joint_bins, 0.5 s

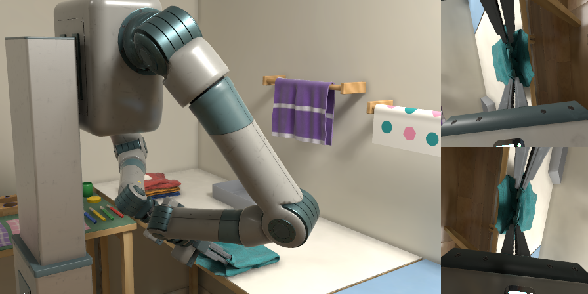R joints 32 24 -120 118 -35 -98 22, 333 -52 54, 78 15 -60, 61 0 79, 5. L joints 31 27 -120 119 -35 -97 22, 329 70 55, 78 -14 -61, -62 -1 -78, 5. Torso joints 884. Base. Camera -386 -1113 631, 54 82 -20, 83 -55 1

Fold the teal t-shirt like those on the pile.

111 128 134 115 105 130 125 3 112 128 131 113 100 130 126 5 128 128 128 128
